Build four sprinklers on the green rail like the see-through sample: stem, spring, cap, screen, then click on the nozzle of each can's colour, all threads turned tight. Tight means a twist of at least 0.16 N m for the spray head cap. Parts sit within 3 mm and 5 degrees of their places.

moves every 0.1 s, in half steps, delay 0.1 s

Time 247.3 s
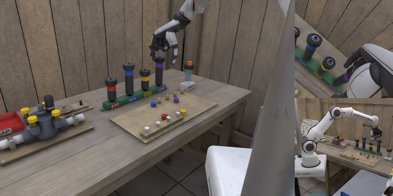C524 R522563494498600503422497563053t522517676i522621678m509562605r486557594l469555585e572469379

R524544402498492500500t500509491i500489494
R522546402498492500500t501509484i500489489
R523548404496492501500t500505488i501489480
R521548405496492501500t501503491i502489485
R522550409498492500500t501507493i502490492
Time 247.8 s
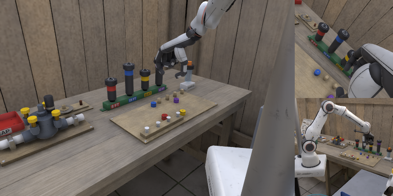C524 R528576469497600503418496557030t523529660i523600658m509562605r486557594l469555585e575460365

R521552407498492500500t502513494i502490498
R522552409499494502500t501510497i501494499
R522554411499494502500i500496500
R520552417498494500500t500503500
R516548428498494500500t500501500
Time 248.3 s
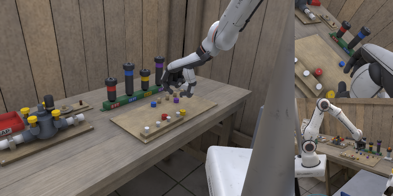C524 R533589447496600503415495553013t524541655i525591657m509562605r486557594l469555585e577456358

R512538448t500502500
R508528465t500499499i500497499r500500499l501500499
R506516482t500499500i500499500r499500500l501500500
Rt500501500
R501500498
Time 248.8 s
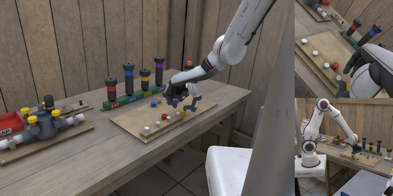C524 R535597437496600503414495551012t524542654i525589657m509562605r486557593l470555584e578456357

Rt500501500
hold
R495508497
R488522495502500500500
R488528495r501500500
R495526497
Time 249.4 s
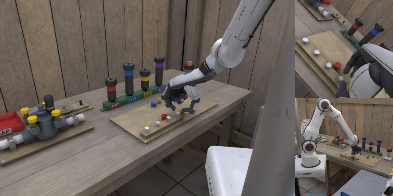C524 R533601436496600503414495551011t524544654i525590657m509562605r485557594l470555585e577457359

R501518498
R502512500
R501506498
hold
hold
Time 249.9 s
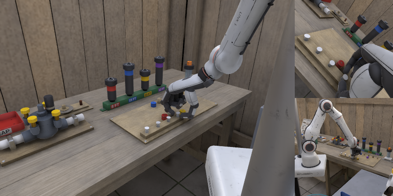C524 R533605436496600503414495551011t524544654i525590657m509562605r486557594l470555585e576458363

R502498500t500501500i500499500
Rt500505500i501495500
hold
Ri500495500
Rt500502500i500495500
Rt500502500i500495500
